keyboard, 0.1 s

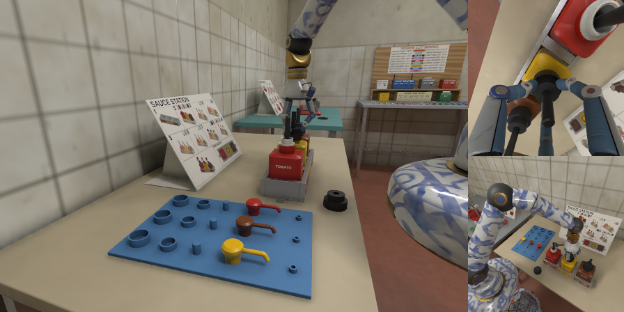R 189 147 800, -1 100 0, -96 -1 28, 34, tips 0 -23 146, 23 13 146, -22 13 146. Base. Camera 314, 0 29 96, 100 2 0

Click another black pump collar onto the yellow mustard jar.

> f4 x15
